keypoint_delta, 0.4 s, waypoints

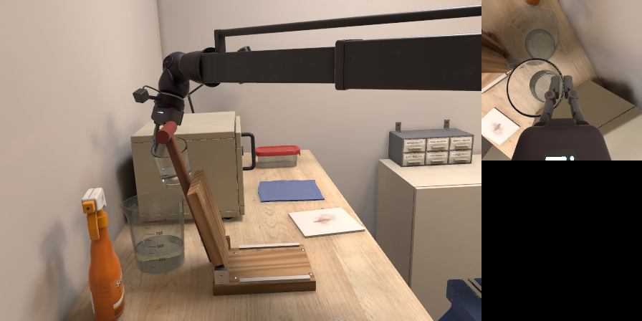R -199 208 922, -28 90 -32, -86 -9 49, 6. Camera 434, -1 25 97, 100 5 0

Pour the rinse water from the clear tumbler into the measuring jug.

R459504477520510524526510507
